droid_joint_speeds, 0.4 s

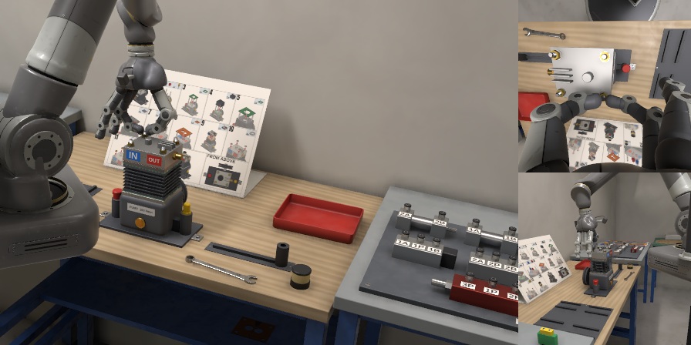R joints -11 24 45 111 -46 73 -82, 387 317 999, 1 -17 -99, -65 75 -13, 5, tips 0 -17 159, 30 99 174, 0 12 160, -30 100 174. Torso joints 747. Base. Camera -184 -1186 1596, 47 79 -39, 88 -47 9

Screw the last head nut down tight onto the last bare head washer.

[-0.27, -0.08, -0.33, -0.01, 0.16, -0.06, 1.80, 1.00, 0.000, 0.000, 0.000, 0.000, -0.003, 0.002, 0.000, 0.000, 0.000, 0.000, -0.003, 0.001, 0.000, 0.000, 0.000, 0.000]
